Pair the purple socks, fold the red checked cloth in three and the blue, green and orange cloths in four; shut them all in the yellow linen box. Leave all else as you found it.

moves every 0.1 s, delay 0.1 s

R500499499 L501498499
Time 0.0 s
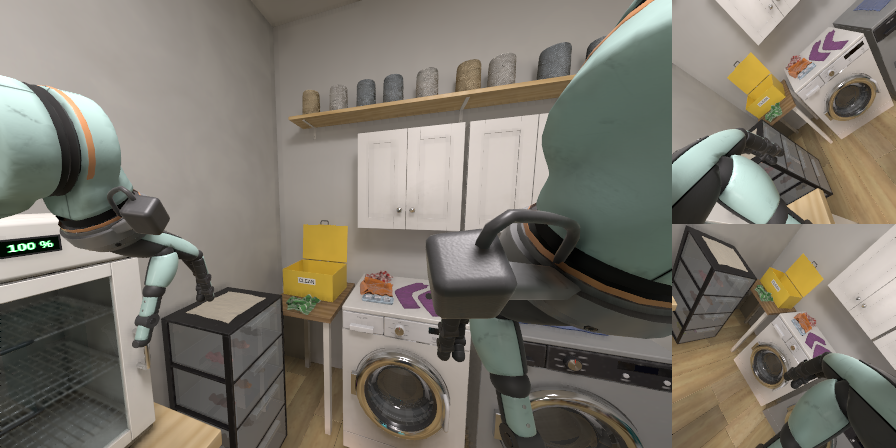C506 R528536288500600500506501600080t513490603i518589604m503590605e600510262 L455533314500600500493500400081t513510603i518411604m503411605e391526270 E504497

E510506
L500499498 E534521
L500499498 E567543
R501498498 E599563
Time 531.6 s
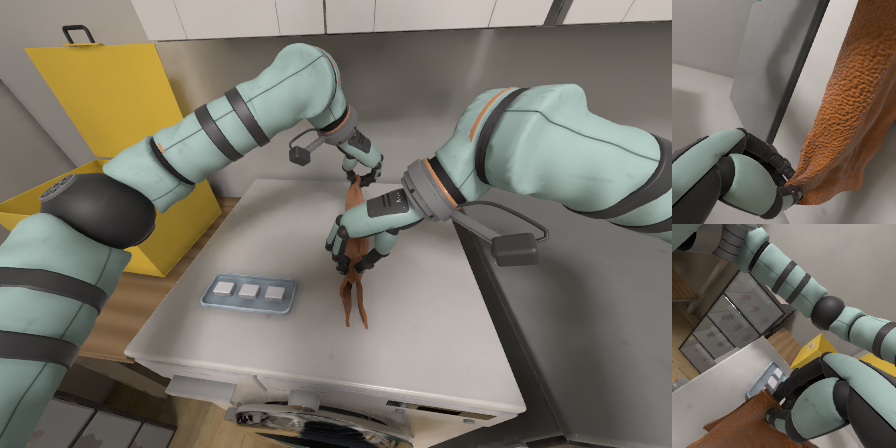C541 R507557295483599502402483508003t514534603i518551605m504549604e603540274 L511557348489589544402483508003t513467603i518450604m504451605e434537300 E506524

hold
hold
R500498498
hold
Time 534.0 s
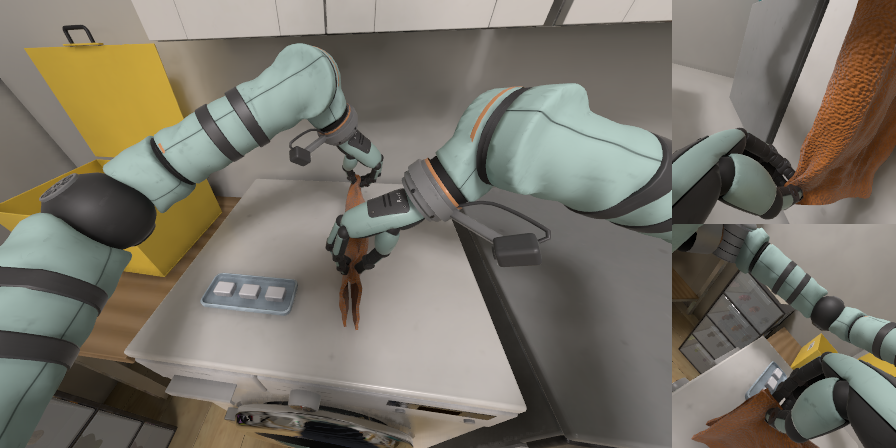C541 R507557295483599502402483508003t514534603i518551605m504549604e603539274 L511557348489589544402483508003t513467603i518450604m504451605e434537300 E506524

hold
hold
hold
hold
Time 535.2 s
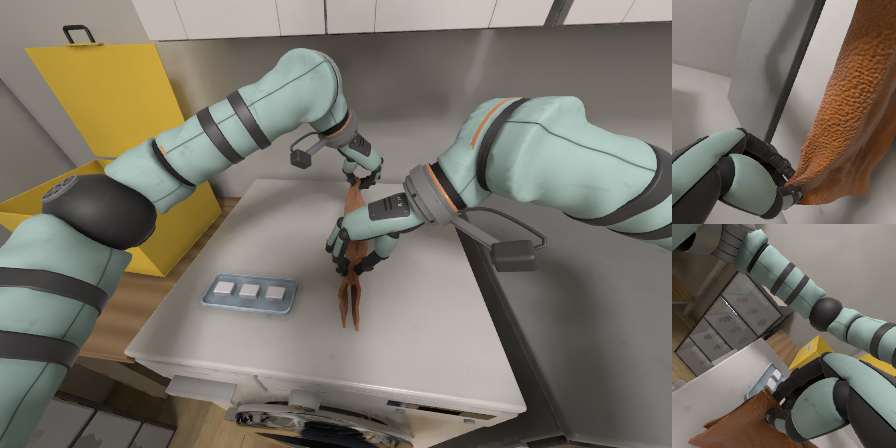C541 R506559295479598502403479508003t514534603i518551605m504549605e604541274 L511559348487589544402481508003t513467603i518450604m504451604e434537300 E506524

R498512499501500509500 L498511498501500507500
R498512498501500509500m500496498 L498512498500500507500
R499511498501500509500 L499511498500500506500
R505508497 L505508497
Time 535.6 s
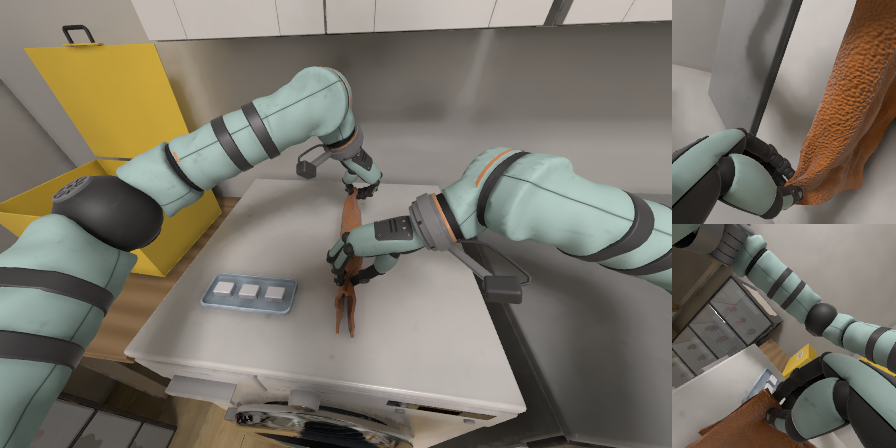C541 R505564295466594504407465508003t514535603i519551605m504549605e607551271 L510565348478587545405471508003t514467603i518451604m504451604e436538300 E506524

R511505497 L512505497500499501500
R514504497 L515503497
R515504497 L515503497
R515504497 L514504497499500500500t501485494
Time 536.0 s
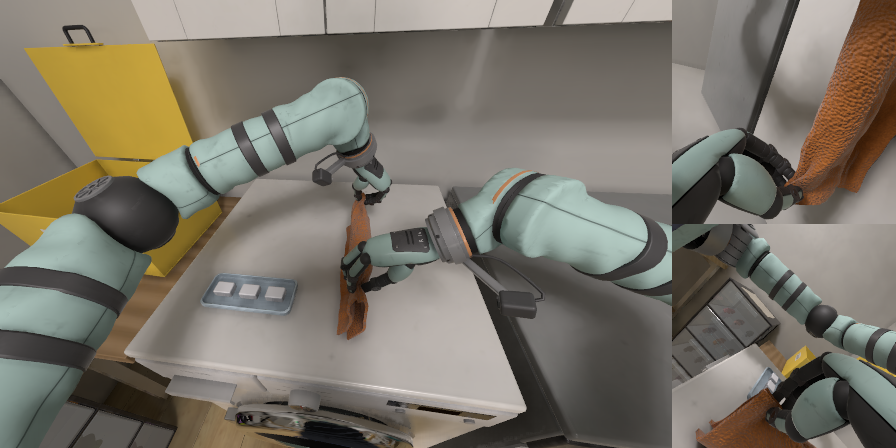C541 R510568294463593504407463507003t514535603i519551605m504550605e612556267 L515568347476586545405469507003t514467603i518451604m504451604e440539300 E506524

R514504498 L514504497
R517506497 L517505497499500500500
R520508496 L520507497499499500500
R522509496 L522508496498499500500i499509497
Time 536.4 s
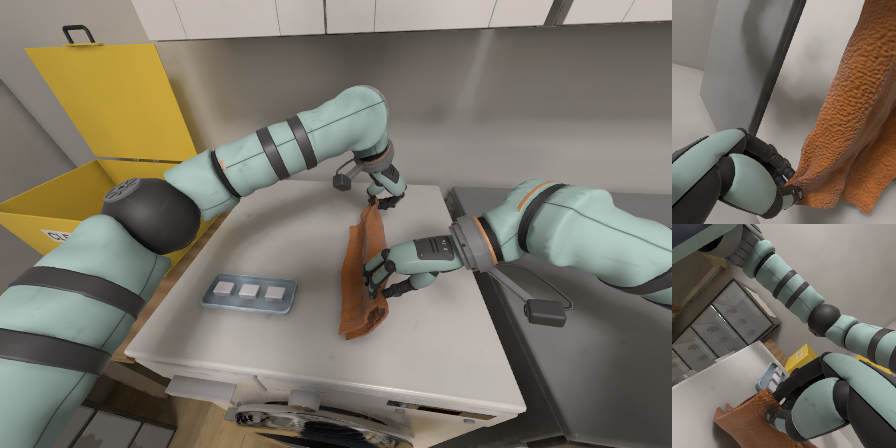C541 R518571293463593504407463507003t514535603i519551605m504550605e617558261 L523571346476587543405469508003t514467604i518451604m504451604e447539300 E506524

R521508497 L521508496
R517510497 L518509497499500500500
R513511497 L513511497
R512511498 L511512497m500504499
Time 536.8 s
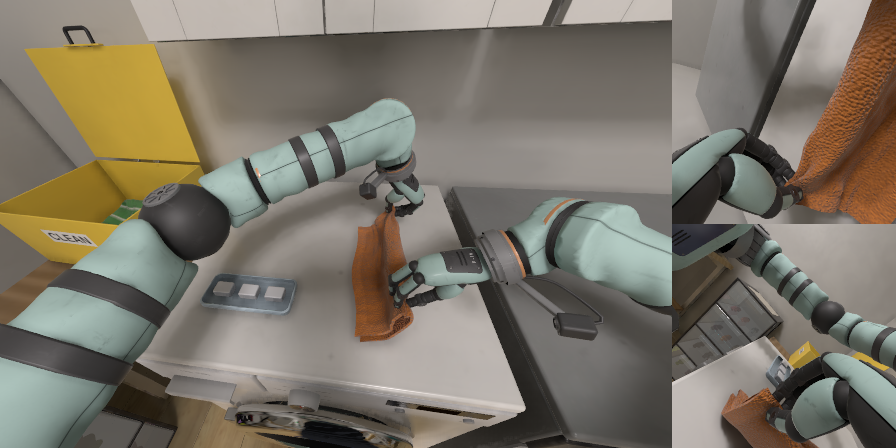C541 R527575292463593504408463507003t514535603i519551605m504550605e622560253 L532576345475588540405469508003t513467604i517451604m504451604e456541300 E506524

R511512498 L512511497499500500500
R512512498 L512511498
R512511498 L512511498m500504498
R510509497 L510509497500499499500
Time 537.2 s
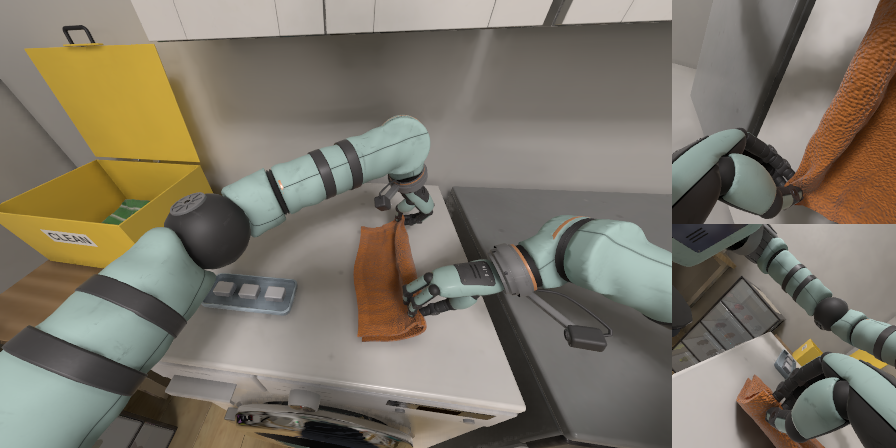C541 R532581292463593504408463507003t514535603i519551605m504550605e626563247 L537581345474588539405469508003t513467604i517451604m504452604e462544298 E506524

R508506498 L507506497
R507505498 L506505498499500500500
R506506498500500500500 L506505498
R507506498 L507505498
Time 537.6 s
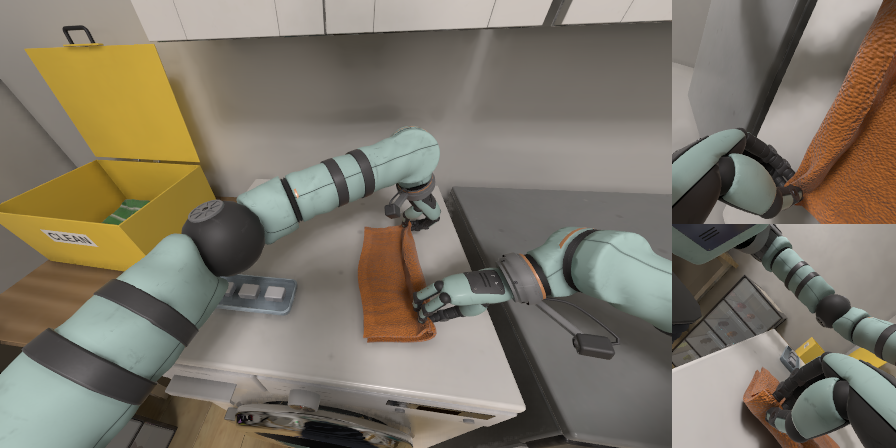C541 R536585291463593504407463507003t514535603i519551605m504550605e628564243 L541585344474589538405469508003t513467604i517451604m504452604e467546297 E506524

R507505498 L506505498500499500500
R504502499 L504502498
hold
hold
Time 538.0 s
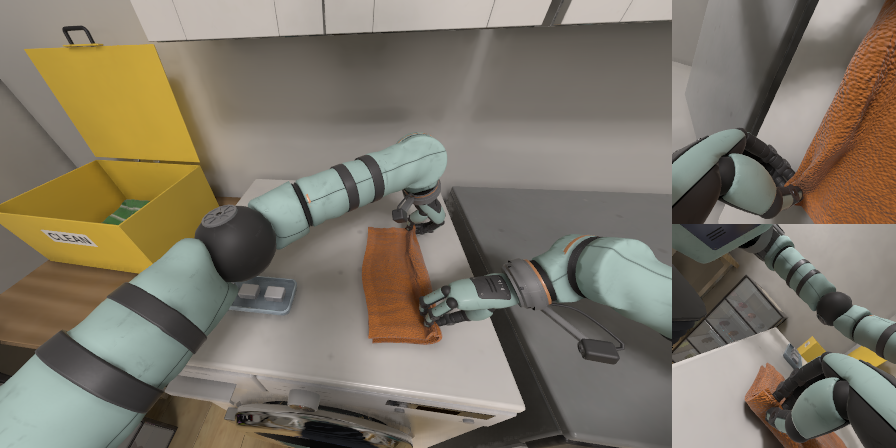C541 R539587291463593504408462507003t514535603i519551605m504550605e628565240 L544587344474589537405469507003t513467604i517451604m504452604e470547296 E506524

L498498498
hold
hold
R500499499 L500499498t501486494
R501499499t500511496 L501498498t501487495i500508498m500503499
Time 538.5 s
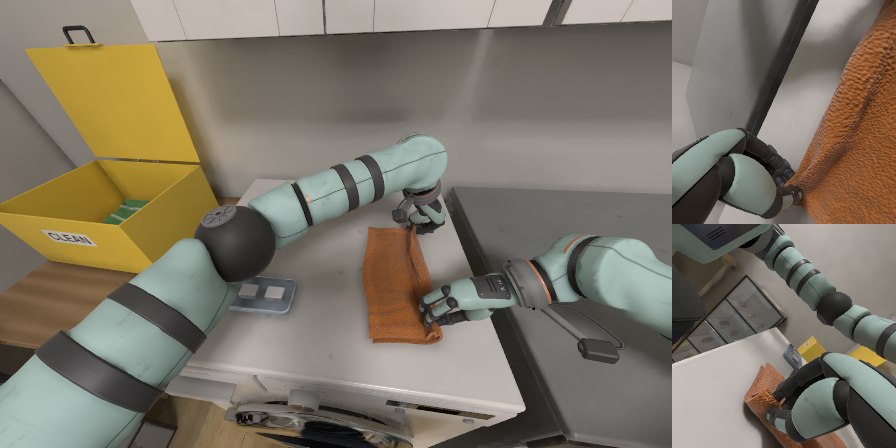C541 R539587291463593504408463507003t514535603i519551605m504550605e628565240 L544587344474589538405469507003t513467604i517451604m504452604e470547296 E506524

R502498499t500507497i499491497m500497499 L502498499t501491497i500505499m500501500
R502498498t499498500i499497499m500501500 L502498499t500500499i500501500m500498500
R502498498t499490502i499503500m500505501 L501498498t499508501i500495501m500494501
R502498499t499492502i499501500m500503501 L501498498t499505501i501498501m500497501
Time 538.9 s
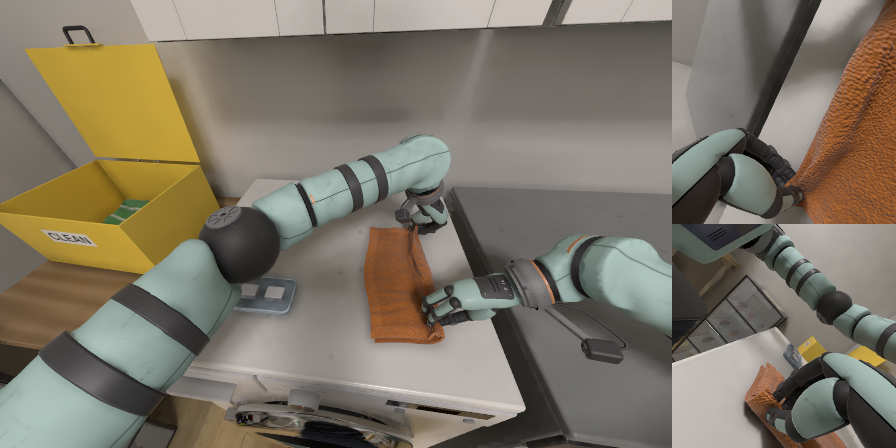C541 R540587291463593504408463507004t514534603i518551606m504550605e629565239 L545587344474589537405469507005t513468604i517451605m503451605e472547295 E506524

R502499499t499487501i500507500m500507500 L501498498t500510500i501492500m500492500
R502499498t500496500i500502500m500501500 L502498498t500503500i500498500m500498500
R502499498t500493500i500506500m500506500 L502498498t500507500i500493500m500494500
R502498499t500499500i500501500m500501500e501497499 L501498498t500502500i500499500m500499500
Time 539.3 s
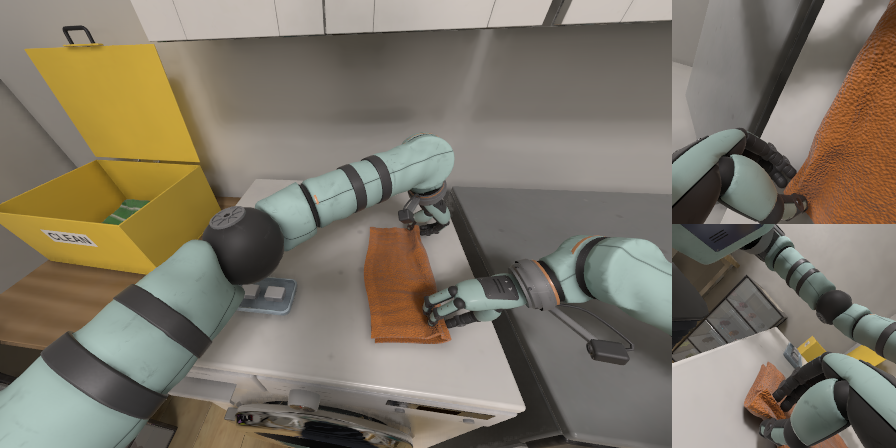C541 R541587291463593504408462507021t513522605i518556605m504556605e629564238 L547587344474589537405469507020t513477605i518445605m503444605e473547295 E506524

R502498499t500494500i500506500m500507500 L501498498t500507500i500493500m500493500
R502498499t500499500i500501500m500501500 L501498498t500501500i500499500m500499500
R503498499500500498500t500494500i500506500m500506500 L503498498500500498500t500506500i500494500m500494500
R505497498500500496500t500499500i500501500m500501500 L504497498499500497500t500502500i500499500m500499500
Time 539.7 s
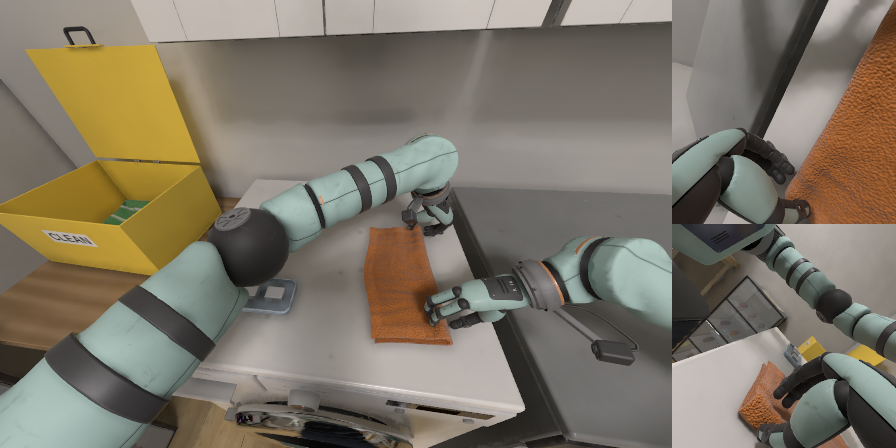C541 R543587291463593504408463507029t513519605i518560606m504560606e630563237 L548587344474589537405469507029t512481605i518440606m503440605e475547294 E506524

R505496498500500495500t500495500i500505500m500505500 L504496498499500497500t500505500i500495500m500495500
R505495498500500495500t500499500i500501500m500501500 L505495498500500496500t500501500i500499500m500499500
R505496498500500496500t500496500i500504500m500503500 L505496498500500496500t500503500i500497500m500497500
R505495499500500495500t500499500i500501500m500501500 L503495497500501496500
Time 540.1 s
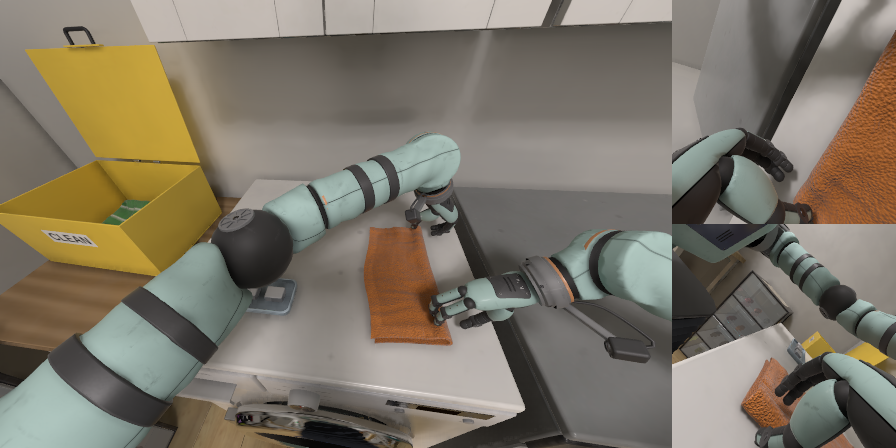C541 R546586291469595504405469507036t512515605i518563606m504564606e631559237 L551586344478591537404474507036t512485605i518436606m503436605e476547294 E506524

R504486501499501493500t500497500i500503500m500503500 L498487496500500494500t500503500i500497500m500497500
R502478502498502492500i500501500m500502500 L491478495499500492500i500499500e477494510
R501475503499502491500t500497500i500503500m500503500 L487474494499500491500t500503500i500497500m500497500
R501476503499503491500i500502500m500501500 L486475493499499491500i500498500
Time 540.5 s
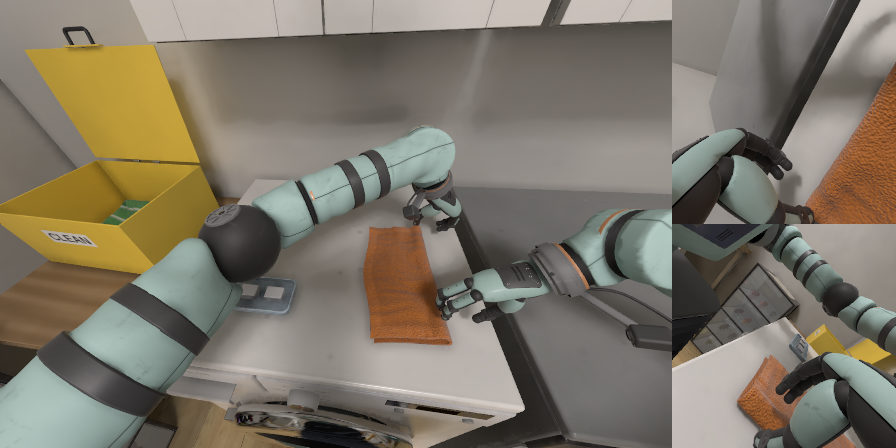C541 R548581291478598503403478509040t512513605i518566606m503566606e630553239 L551581342487592536402483508041t512487605i518434606m503434605e470545296 E506524

R502481505499508494500t500497500i500503500m500502500 L482480493498494493500t501503500i500497500m500498500
R503487508501512496500 L477487493496489496500
R503490509501514496500i500502500m500502500 L475490493496487497500m500498500
R502490508501515496500t501498500i500502500m500502500 L474491493496486497500t500502500i500498500
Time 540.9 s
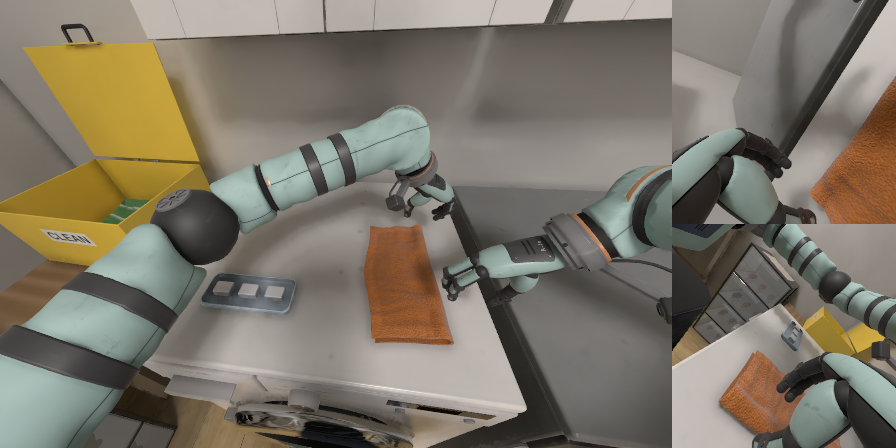C542 R550573294488599504403488520045t512510605i518568606m503568606e630546241 L544573339493594533400493499046t513490605i518431606m503432605e457543300 E506524

R501490508502515497500 L474491492496486497500
R501491509502515497500m500502500 L474491492496486497500t500502500m500498500
R502491509501514496500t500499500i500501500 L474491493496486498500m500499500
R502490509501514496500t500498500i500502500m500502500 L474490493496486498500i500499500m500498500
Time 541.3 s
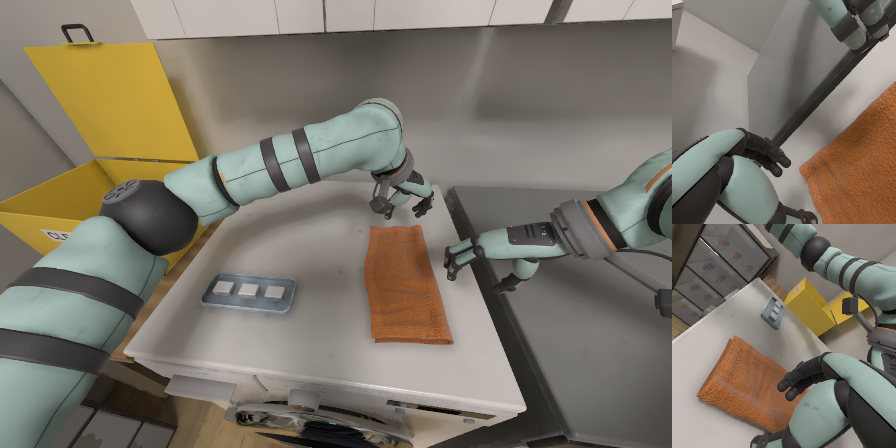C542 R551570298495600507410492542049t513509605i518570606m503570606e629542240 L532570336492596526402497478049t513492605i518430606m503430605e444540301 E506524

R502490509501515496500 L474490493497486497500t500501500
R502491509502515496500t500498500 L474490493497486497500t500502500i500498500
R501490509502514497500m500501500 L474490493496486498500
R502490509501514497500i500501500m500502500 L474490492496486498500i500498500m500499500
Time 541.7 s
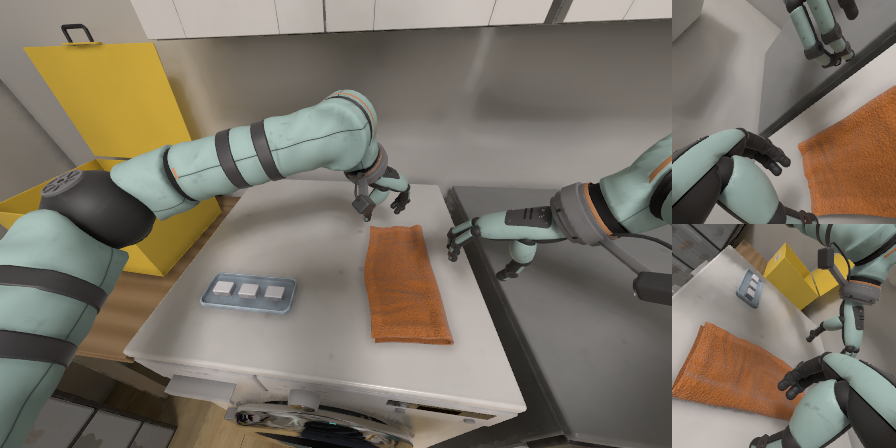C542 R553566303503600509421497561052t513507605i518572606m503572606e628538243 L521566334491598519409500458052t513493605i518429606m503428605e433536299 E506524

R502490509501515496500t500499500 L474490492496486497500t500501500
R502491508501514496500 L476491493496487497500
R500494504501508498500 L485494496498492499500
R500497501501503499500
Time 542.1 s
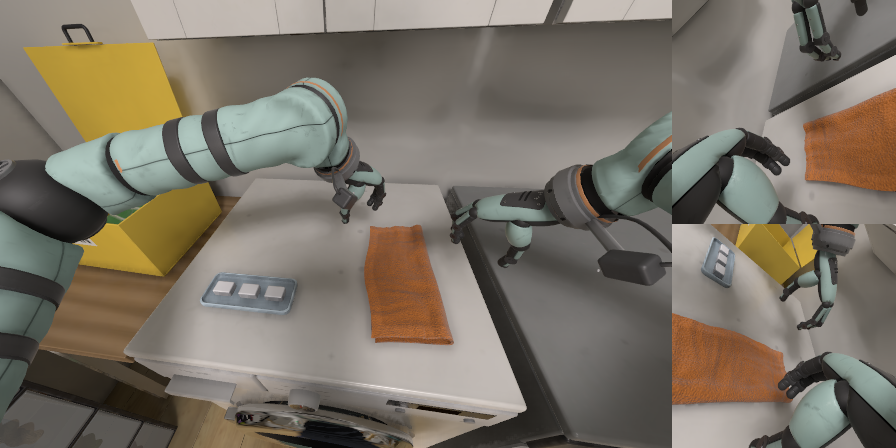C541 R555562307510599509436500577054t513506605i518573606m503573606e626535247 L510563331492599511420501440054t513494605i518427606m503427605e424531296 E506524

hold
hold
hold
hold
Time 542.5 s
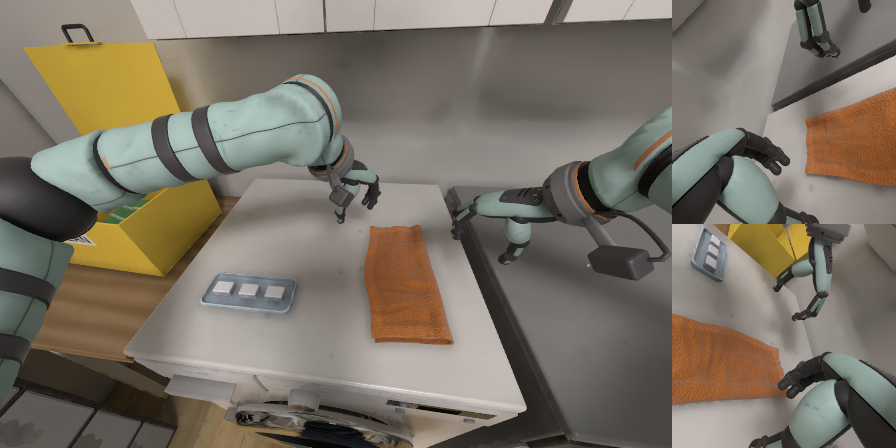C542 R555562307511599509438500578054t513506605i518573606m503573606e625535247 L509562330491599511422500438054t513494605i518427606m503427605e423530296 E506524

L495502507501507497500
L492507516502513495500
L490509520502515495500
L490509520503515495500
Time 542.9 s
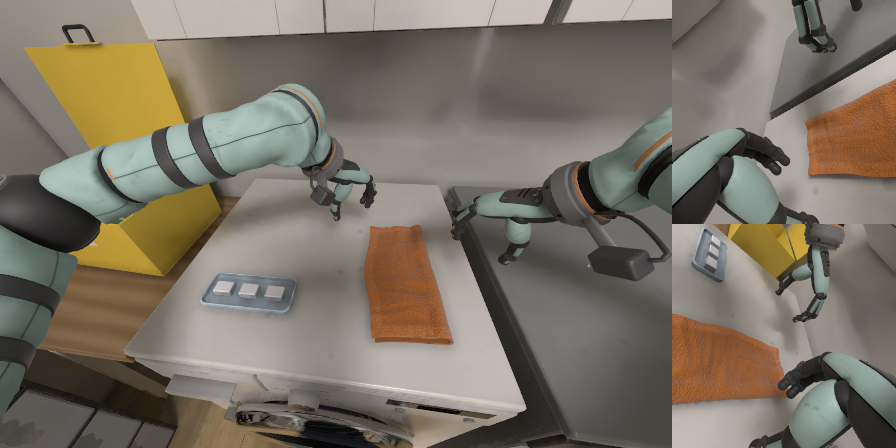C541 R555562308511599509438499578054t513506605i518573606m503573606e625535247 L508565335497599513415504448054t513494605i518427606m503427605e420535296 E506524

L491509519503515494500
R499498498 L491508519503515494500
L490508519503515495500
L491509519503515495500
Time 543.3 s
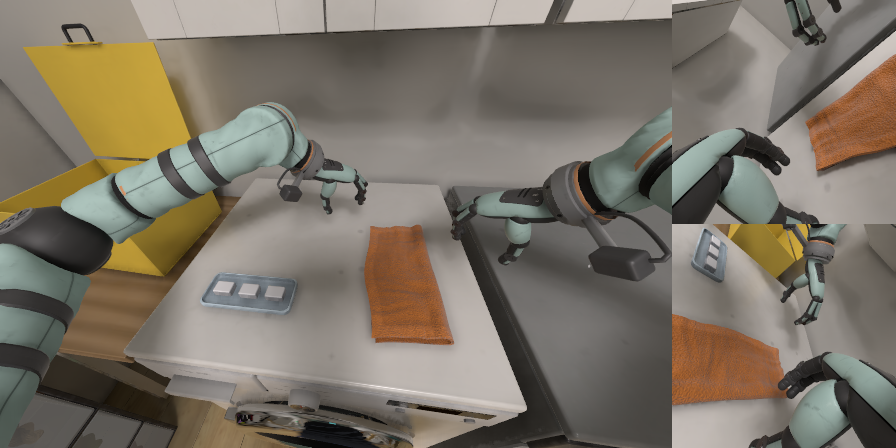C542 R555562307511599509438499578054t513506605i518573606m503573606e626535247 L504569344509598516406514470054t513494605i518427606m503427605e417545296 E506524

L494512518502514493500
L497515517502513492500
L498516516501512491500
L498516516501512491500
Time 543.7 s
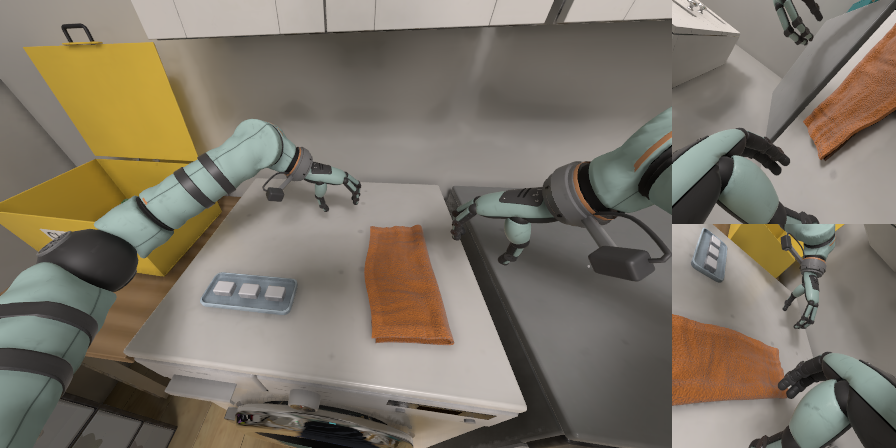C542 R555562307511599509438500578054t513506605i518573606m503573606e626535247 L503575353523596515404525491054t513494605i518427606m503427605e419555297 E506524

L498516516502512491500
L499515515501511491500
L499509508501506495500
hold
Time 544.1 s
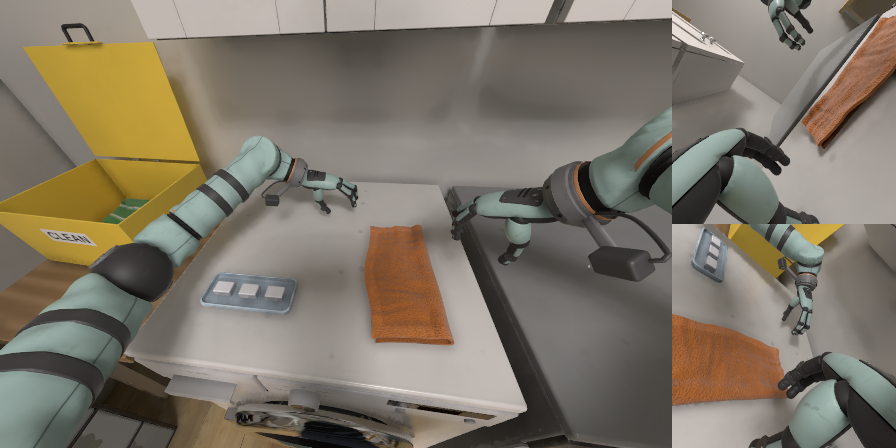C542 R555562307511599509438500578054t513506605i518573606m503573606e626535247 L503582360538592510408538507054t513494605i518427606m503427605e427563298 E506524

L499497498501500500500
hold
Rt500498500i500502500m500501500 L500498498500499501500t500502500i500499500m500498500
R499501500500502499500 L503495493500494503500
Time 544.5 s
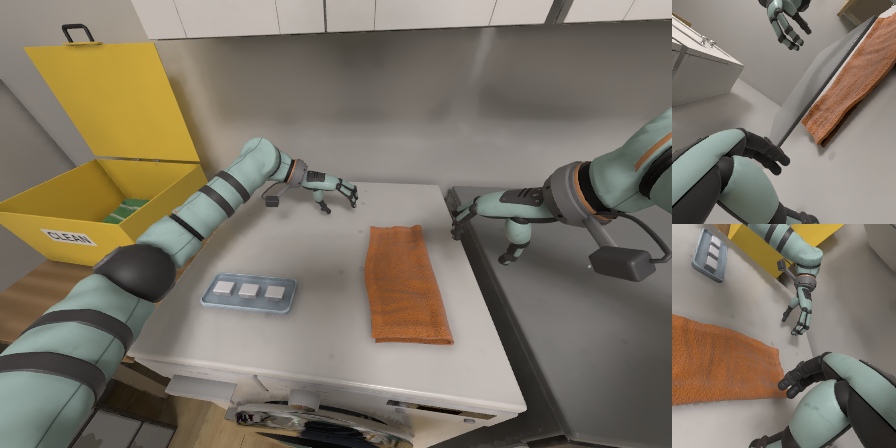C541 R555562307511599509438500578054t513506605i518573606m503573606e626535247 L503582360539592511408538507054t513494605i518427606m503427605e428564298 E506524

R498502501501504499500t500497500i500503500m500502500 L505492486500490506500t500503500i500498500m500497500
R497502501501505499500 L506491483501488507500
R497501501501505499500t500497500i500502500m500503500 L507490483501487507500t500502500i500497500m500498500e486485498
R497502501501505499500t500498500 L507490483500487506500e489481499
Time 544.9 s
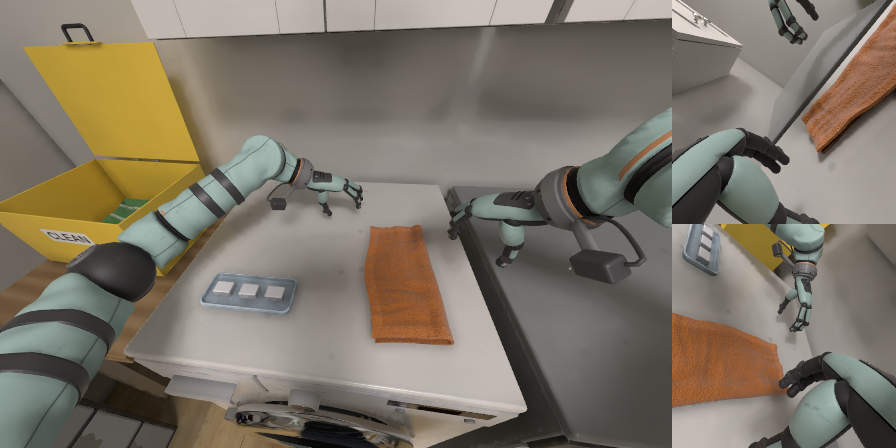C542 R554563308513599509443500582059t513503605i518576606m503575606e625535248 L505580355528595517405529493059t513497605i518425606m503425605e422562297 E506524

R498503501501505498500t500498500i500502500m500503500 L507491483500488506500t500503500i500497500m500498500
R498502501501504498500 L507491483500488507500t500502500
R498502501501504499500t500498500i500503500m500502500 L507490483500487507500t500503500i500498500m500497500
R497502501501505499500t500498500 L507490484501487506500
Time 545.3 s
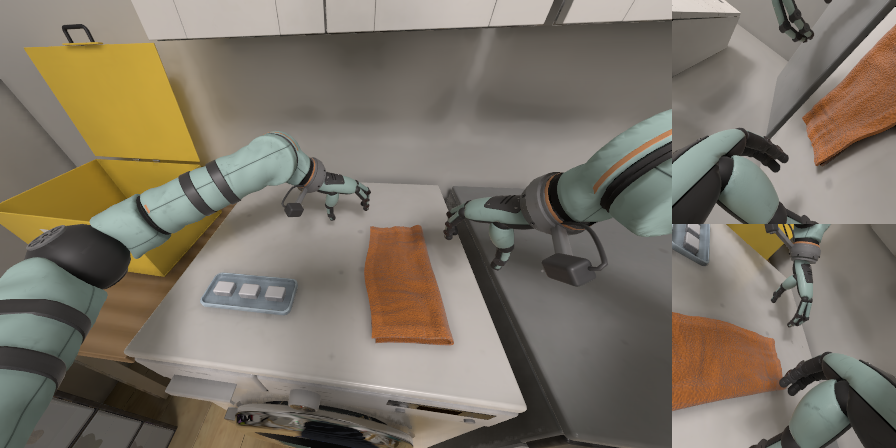C541 R553565309516598509449500586064t513501605i518577606m503578606e624535251 L507576348514597522405520474064t513499605i518422606m503423605e418553296 E506524

R497502501501505498500t500497500i500503500m500502500 L507490484501488507500t500502500i499498500m500497500
R498502501500505498500 L507491484500487507500
R498502501500505500500 L507492484499487505500t500501500
R497503501500505504500 L506495485497487500500
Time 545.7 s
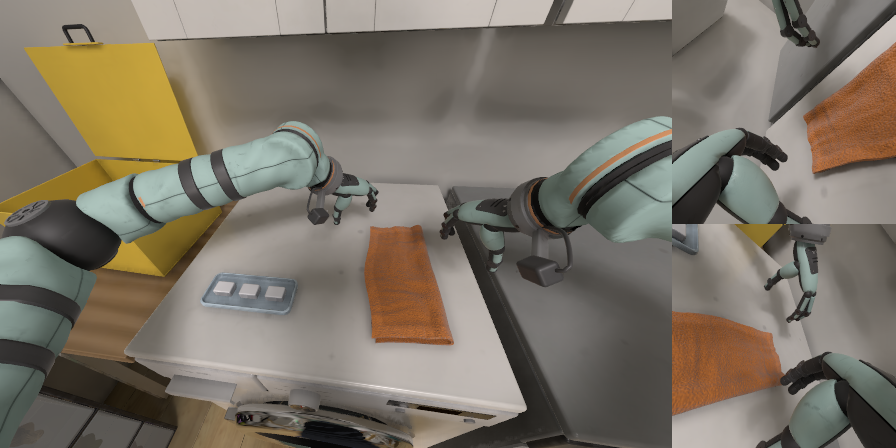C541 R553567310518598508456501590070t513498605i518581606m503580606e622535254 L510573342500597524411511456069t513501605i517420606m503420605e420544297 E506524

R497505501499505507500 L505499485494488495500
R496505502499505509500 L505501486493488493500
R496505503499506509500 L505502486493488493500
R497504502499506509500 L506502486493488492500
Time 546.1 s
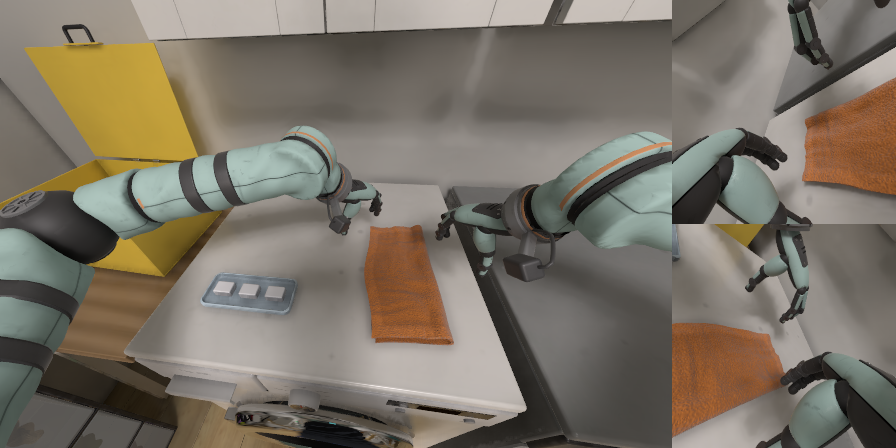C541 R551570311508599506463497593070t513498605i518581606m503580606e622536254 L513573335503599516422512439070t513502605i517420606m503419605e421541297 E506524

R497504502499505510500 L506501486493488492500
R496505502499505510500 L505501486493488493500
R496505502499506510500 L505502486493487493500
R496505501499506510500 L505502486494487492500
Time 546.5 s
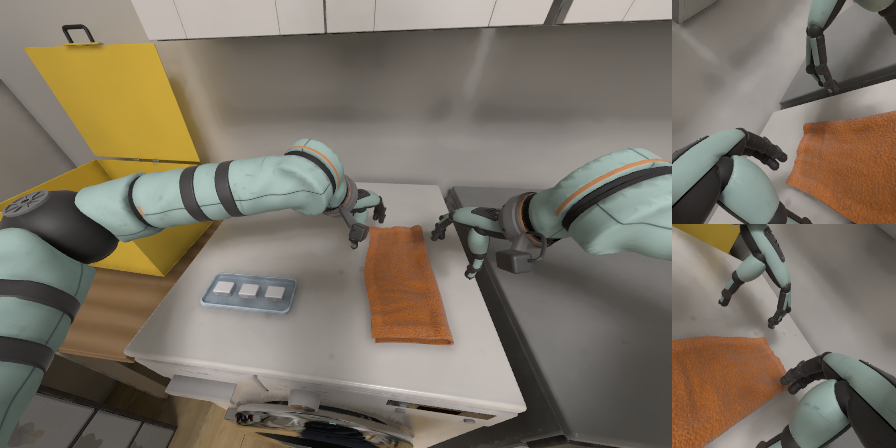C541 R549573313493600504472494596070t513498605i518581606m503580606e623539252 L516575329512599507436513424070t513502605i517420606m503419605e422541298 E506524

R497505502499505509500 L505502486494488492500
R497505502498505509500 L505502486493488493500
R496505502498505510500 L505502486493488493500
R496505502499506510500 L505502486493488492500
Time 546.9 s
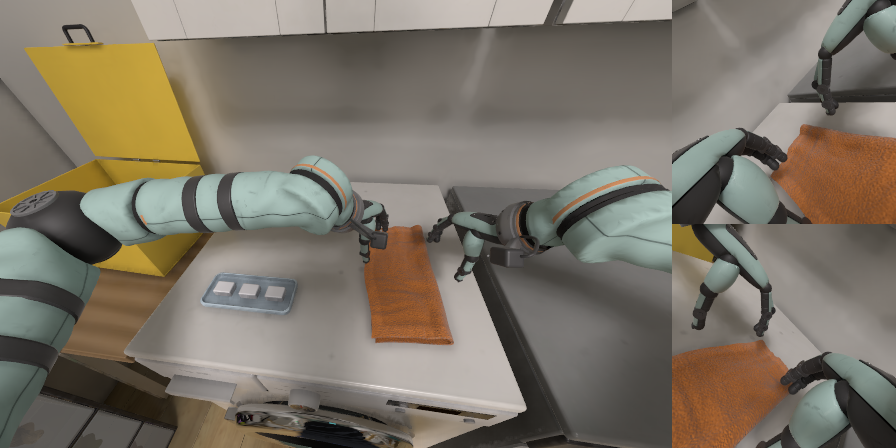C541 R548575314479598503481493598070t513498605i518581606m503580606e624542251 L519576323522597500453511412070t513502605i517420606m503419605e423541298 E506524

R496504501499505509500 L504502486494489492500
R497502500500503505500 L502500491496493496500
hold
hold
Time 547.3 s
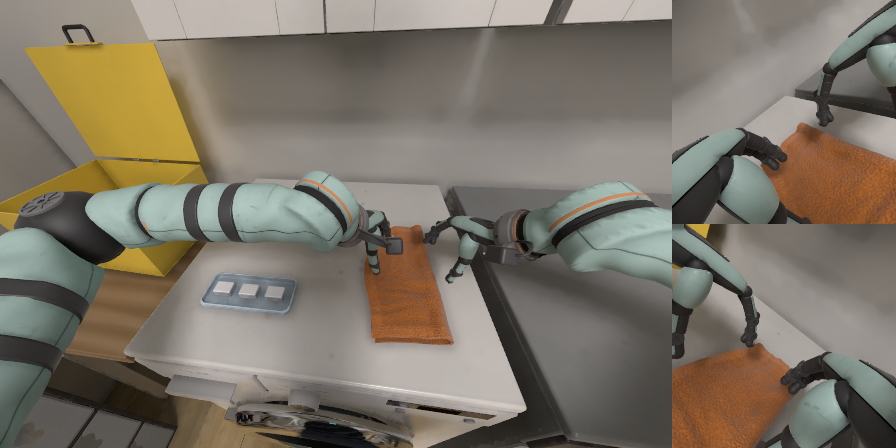C541 R546577315469595504488492599070t513498605i518581606m503580606e625545250 L521577319531595497466507406070t513502605i517420606m503419605e424542298 E506524

L499499499
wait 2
R498503499499501500500 L501504498500499500500
R496509499499502500500 L502509496499498500500
R496511500499503500500 L502511496499497500500
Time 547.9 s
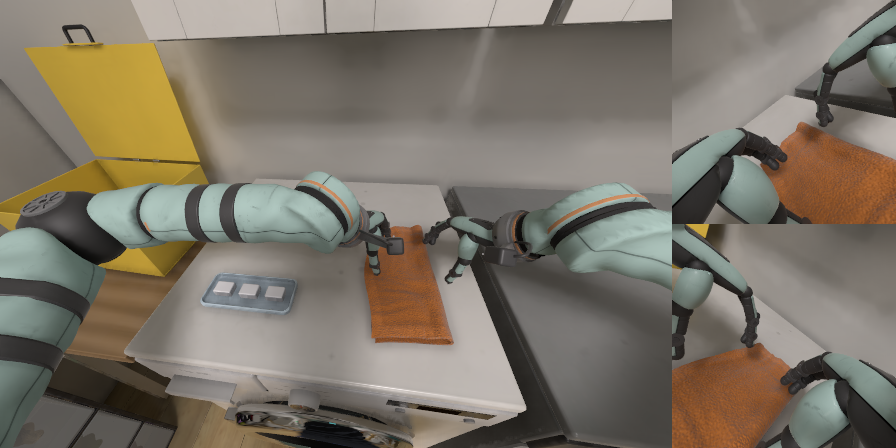C541 R546578315469595503489493599070t513498605i518581606m503580606e625545250 L521578319530595496467507406070t513502605i517420606m503419605e425542299 E506524

R496510500499503500500 L502511496499497500500
R496510500498503500500 L502511496499497500500
R496510499498503500500 L502510496499497500500
R497506499
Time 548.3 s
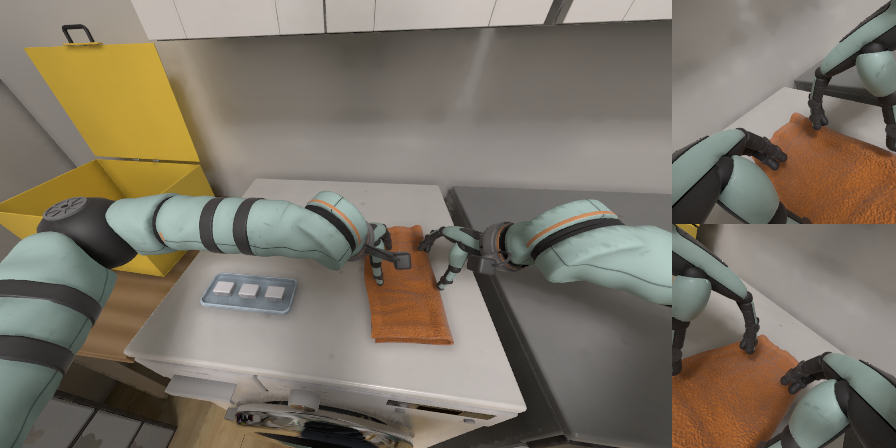C541 R544584315469595502493496600070t513498605i518581606m503580606e624548253 L522584317530595496471505405070t513502605i517420606m503419605e427545299 E506524

L499501498
L499499499
hold
hold
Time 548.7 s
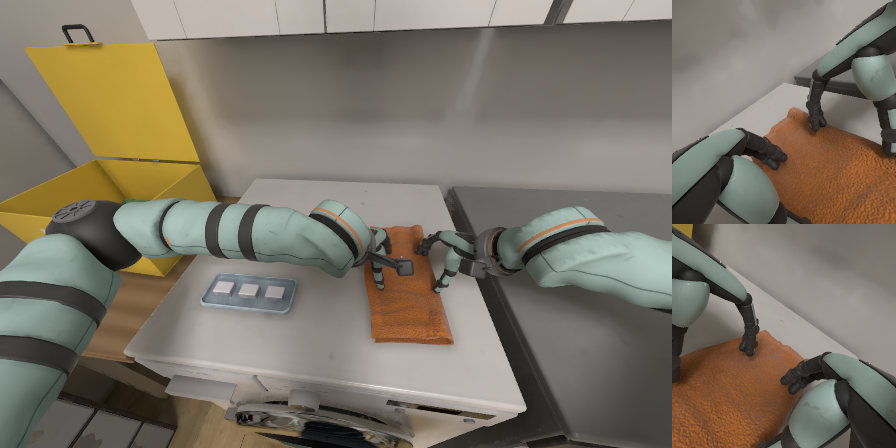C541 R544586315469595502494496600070t513498605i518581606m503580606e623549253 L522586317530595496472505404070t513502605i517420606m503419605e427546299 E506524

hold
R499500500 L500501499
R499504499 L500506499
R500506499 L500510499
R500505499 L500510498
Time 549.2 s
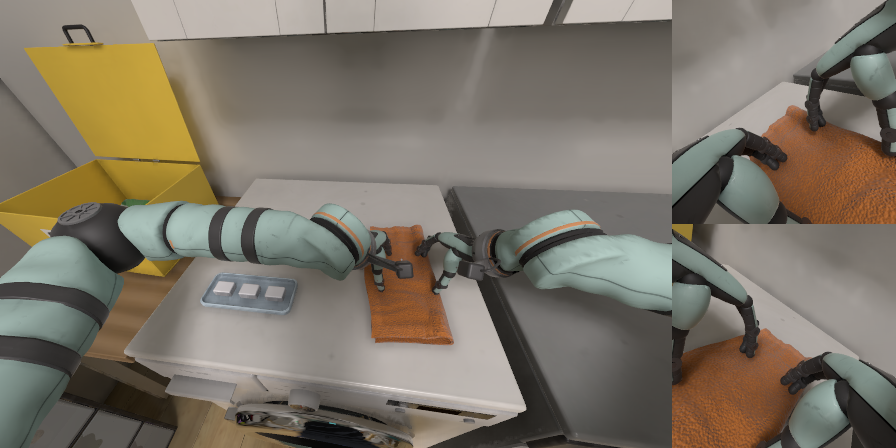C541 R544587315469595502494496600070t513498605i518581606m503580606e623550253 L523588317530595496472505404070t513502605i517420606m503419605e428547299 E506524

R500503499t500506501i499497501m500498500 L500508498
R500500499t500512501i499493501m500496500 L500506499
Rt500514501i500492501m500495500 L500505499m501500500
R500500500i500493500 L500503499
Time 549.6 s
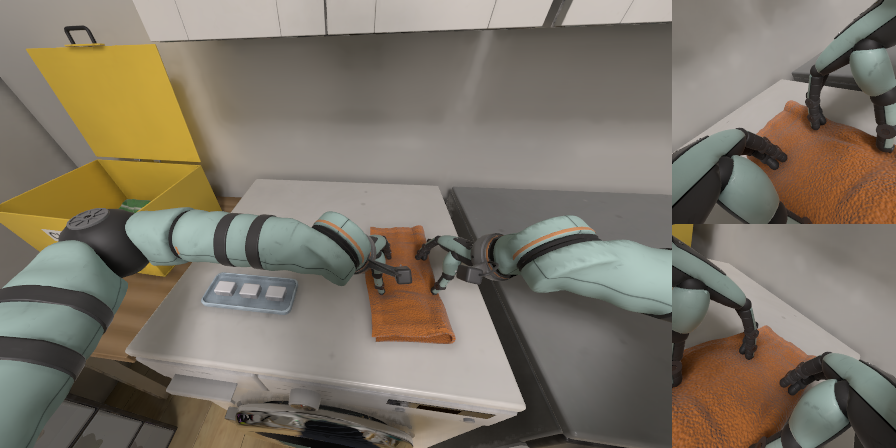C541 R544589316469595502494496600060t513505606i517577607m503578606e624551254 L523590317531595496472505404070t513502605i517420606m503419605e428549300 E506524

Rt500504500i500498500
R499500500t500499499i500500499 L500502499m500501501
Rt500497499i500502499
Rt500496499i500502499m500499500
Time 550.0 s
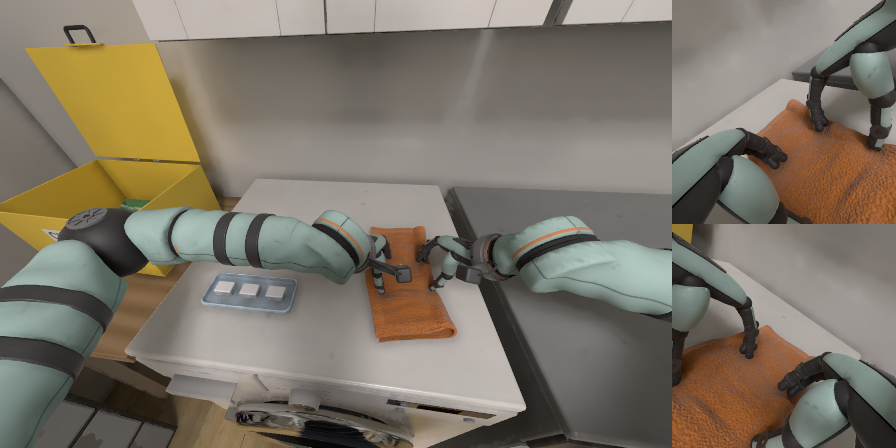C541 R544589316469595502494496600052t513510605i517573606m503576606e624551254 L523590317530595495472504404070t513502605i517420606m504419605e428549300 E506524

Li500499500
Rt500495500i500503500m500501500 Lt500492501i500504501m500503500
Rt500494500i500504500m500503500 Lt500484501i500509501m500506500
Rt500493500 L500501499t500479501i500512501m500507500
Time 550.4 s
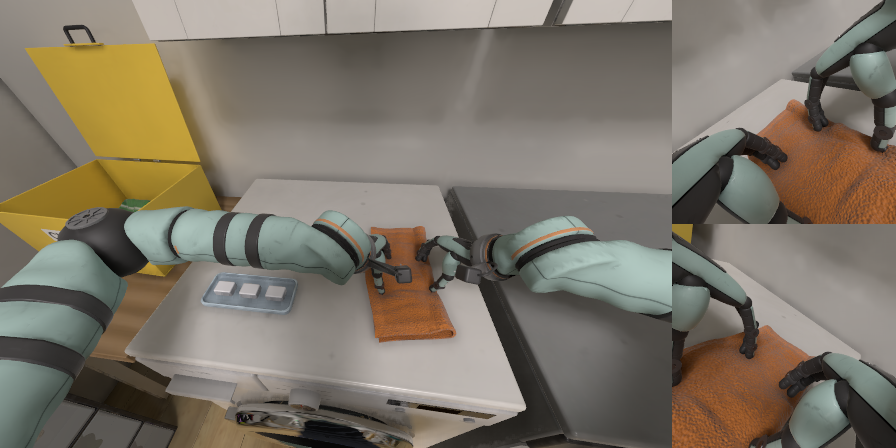C541 R544589316469595502494496600057t513506605i518575606m503576605e624552254 L523590317531595496472505404068t513501605i517421606m504420605e428549300 E506524

Rm500503500 Lt500481500i500510500m499507500
R499500499t499495500 L499502499t499487499m499506500
R499500499t499501500m500499500 L499502499t499491498i500505499m500506500
Rt500510500i500494500m500496499 L499502499500500500500t499493497i500507498m500511499
